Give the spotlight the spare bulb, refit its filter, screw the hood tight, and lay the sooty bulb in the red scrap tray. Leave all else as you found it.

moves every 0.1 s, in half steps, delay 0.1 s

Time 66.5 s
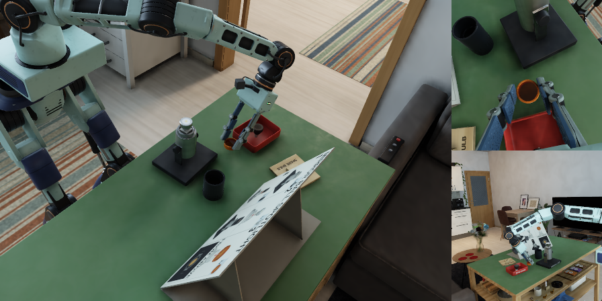C546 R526708468462585463430500572041e471619479

R500464498500472502500e484454483
R497460497500466500500
R497458497502466500500
R496456499502466501500
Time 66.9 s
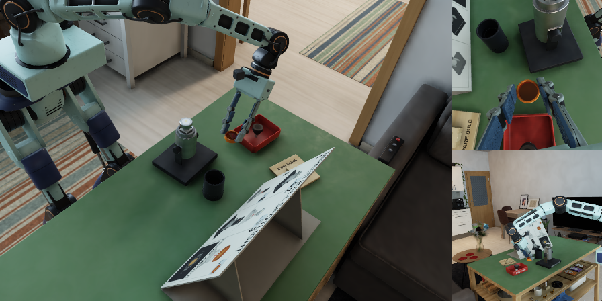C546 R525701467471585456417500556041e468610477

R493458497500464502500
R493458496500464500500
R491458496500466500500
R490458494500466502500
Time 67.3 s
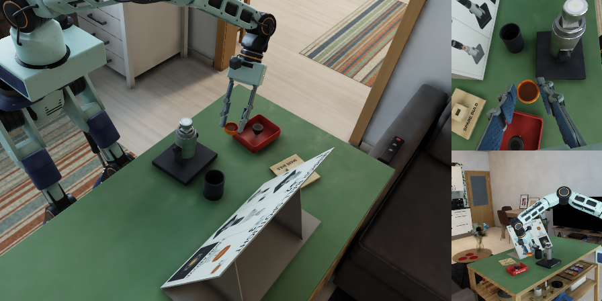C546 R524692467484585450405500531041e462596474

R488458493500464502500
R484460492502466500500
R482462492502466500500e449448477
R479464490500464502500e447450477
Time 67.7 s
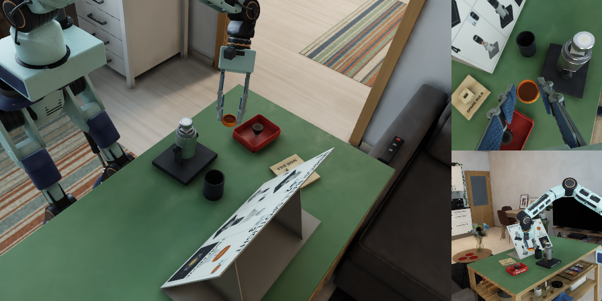C546 R520682465500585447400501502041e450581469

R477466489500464502500e444450482
R475468489500466502500e441450485
R473472488500466502500e437452486
R470474486500464500500e433452487
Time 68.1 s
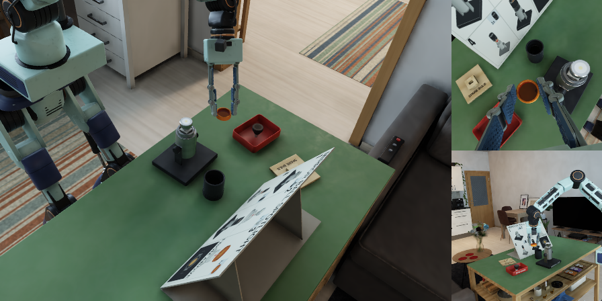C546 R515675462514585449403500474041e437570466

R468478487500466500500e430454490
R464480486500464502500e426456493
R463484484500464502500e425458497
R463486484502464501500e424460501
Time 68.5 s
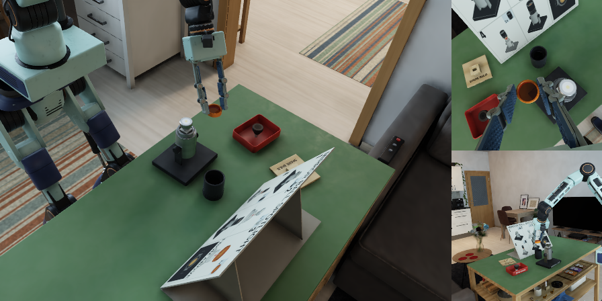C546 R507670459527585454414500448041e422560465

R464490486502466501500e428466507
R461494484500466500500e429468511
R459498485500464500500
R459500485500464502500
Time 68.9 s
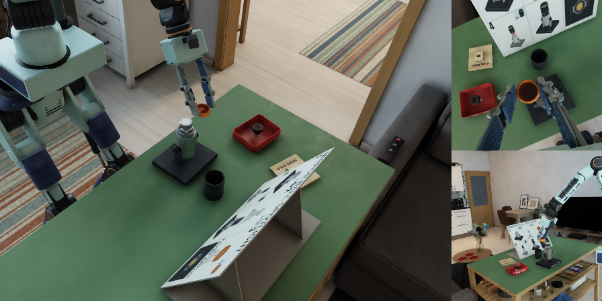C546 R500669456537585462429500430041e410555466

R463504484500466502500
R466508487502470500500
R473508492502476500500
R484508493500484500500
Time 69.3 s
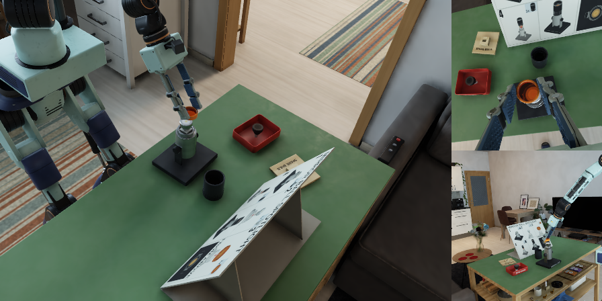C546 R492670453545585473448500415041e398550470

R493506496500492500500
hold
hold
hold
hold
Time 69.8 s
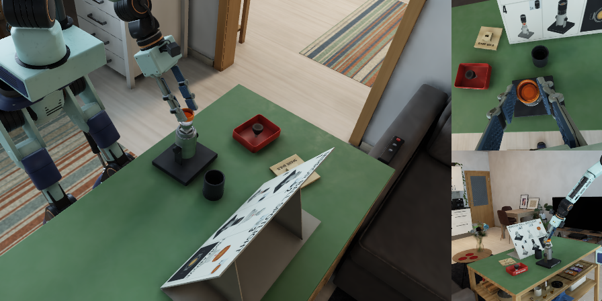C546 R491671453547585475453500412041e395550470

hold
hold
R501500498
hold
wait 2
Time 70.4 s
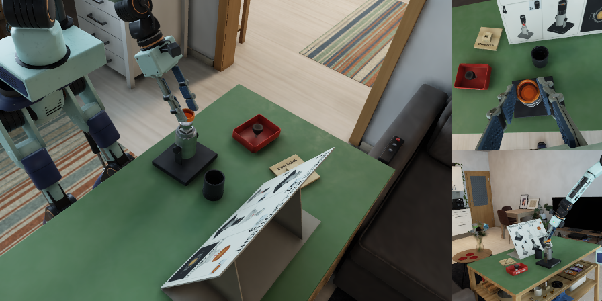C546 R491671452547585475453500412041e395550470

R500510502
R500518502
R500518500
R500514500
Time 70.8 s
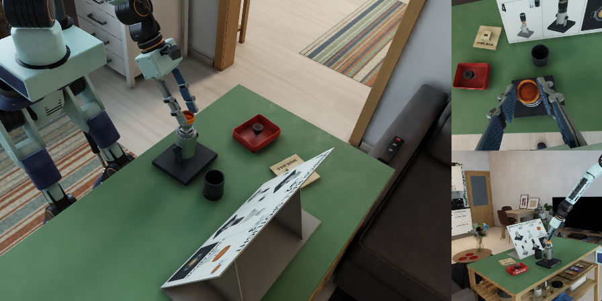C546 R491674453547585475453500412041e397551468

R500512500
R500510500
R500510500
R500510500
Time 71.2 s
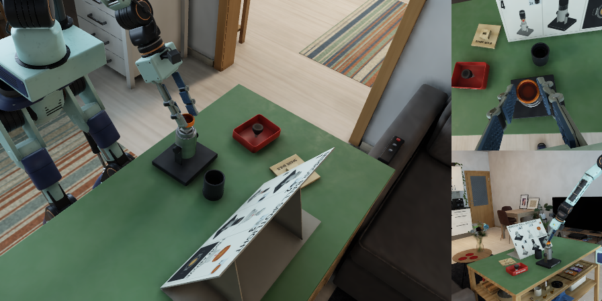C546 R491676452547585475453500412041e398552466

R500506500
hold
hold
R500504500500498500518
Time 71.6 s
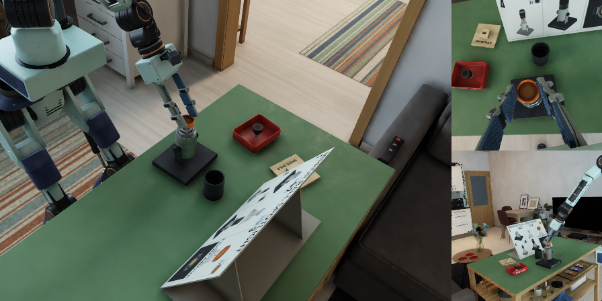C546 R491676453547585475453500412041e399552465

hold
hold
hold
hold
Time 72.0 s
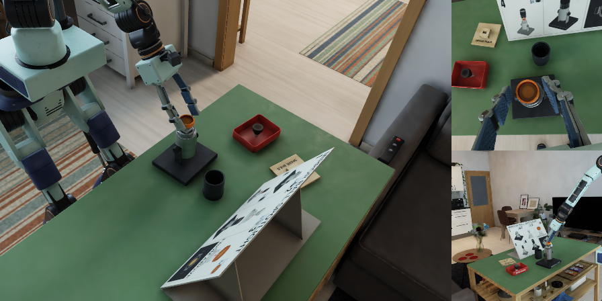C546 R491677453547585476453500412060e399552465

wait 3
R500492498
R500484500
R500478500
R501476498500502502505e486494509
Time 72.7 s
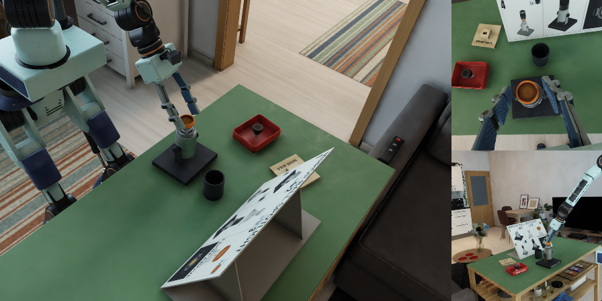C546 R491675453547585476454500411060e398551468

R508470484502502510500e480508474
R518466471508502517511e481526435
R532484451516504523500e507556391
R546514432519506528508e544584371
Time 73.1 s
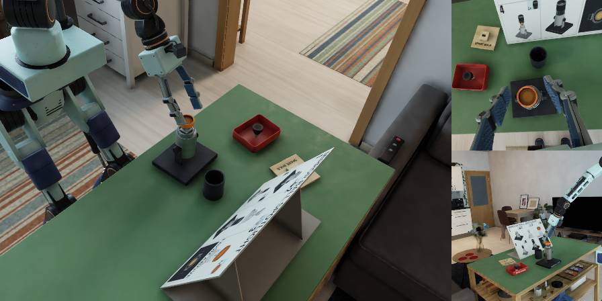C546 R493669449541588477452499412070e395553462

R548550425520506532500
R542572433518504533508
R531586448517504531500
R522592462515506527504
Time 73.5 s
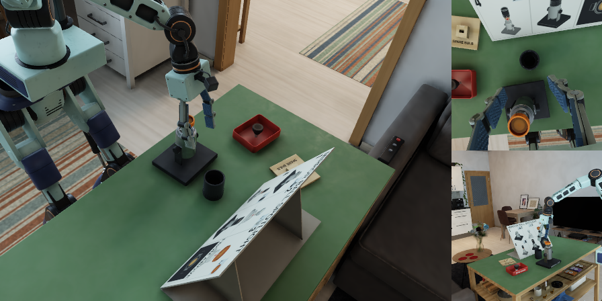C546 R503679433516598492448501414085e413580434

R511578479511506522500
R504554493506504515500
R500526498502502508500
R500508500
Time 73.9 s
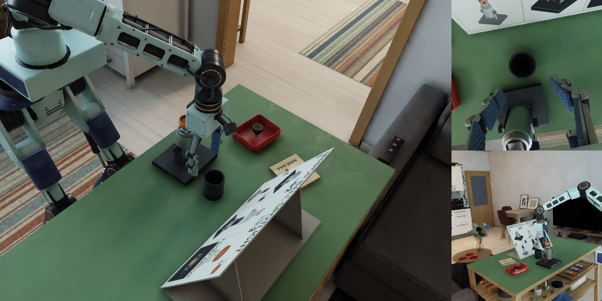C546 R506693429501600500446500416088e423591431

hold
hold
hold
R509508494500500498497
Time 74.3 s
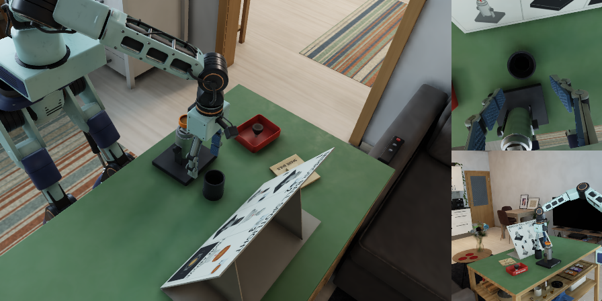C546 R506694429500600500445500416088e424592431

R518516488
R525528484500500500495
R529536483500500500494
R525542484
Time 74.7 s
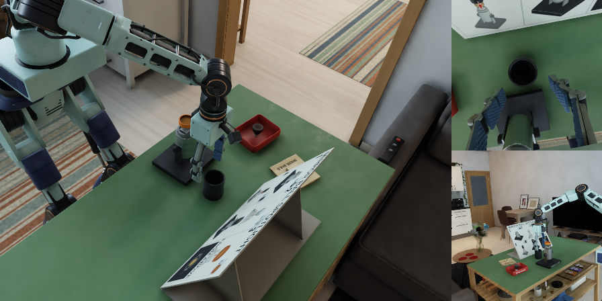C546 R509698427500600500445500416083e427595430

R518540488e519536493
R511534493e513528495
R506524499e508516498
R502512500e502506500
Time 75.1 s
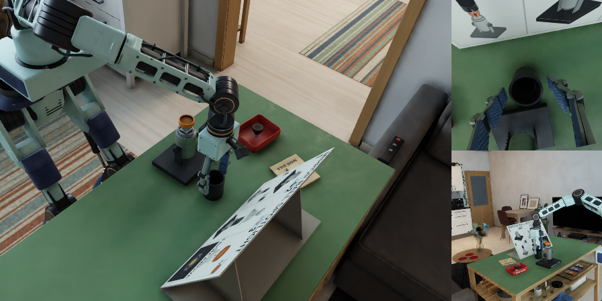C546 R513707424500600500445500416079e432604430

Re500502498
hold
hold
R500500500500498500460
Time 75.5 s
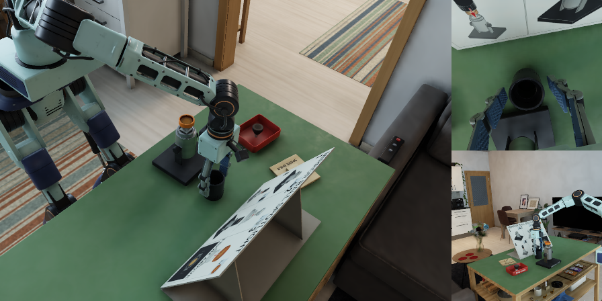C546 R513708424500600500445500416079e432604429

R500500500500498500460
R500500500500500500460
R500500500500500500460
R500500500500500500460
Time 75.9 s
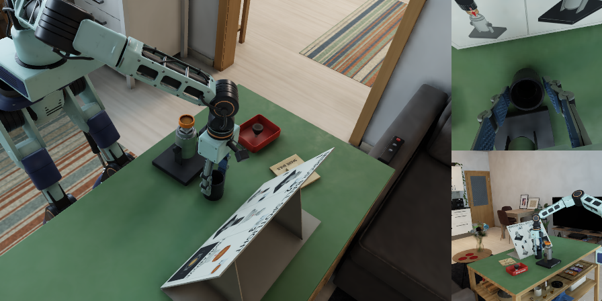C546 R513708424500600500446500416057e432604429

R500500500500500500490
R500498500500500500490
R500490500500500500490
R500478500
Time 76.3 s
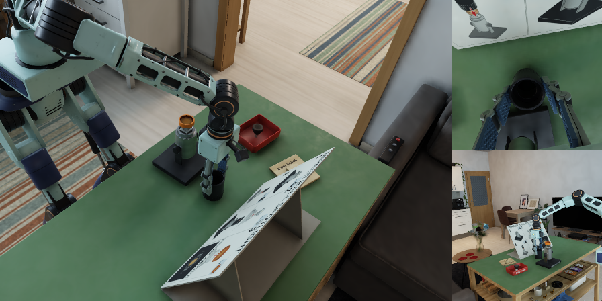C546 R513708424500600500446500416057e432604429

R498454500500492500500
R499430502500484500500
R497410505500480500500
R494400510500476502500
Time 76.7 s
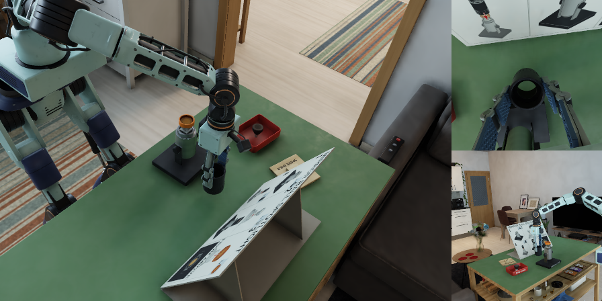C546 R513698425501600500451500413057e430599430

R489394515500474502500
R484396520500472502500e472456513
R476400530500474502500e468456512
R468408540500474502500
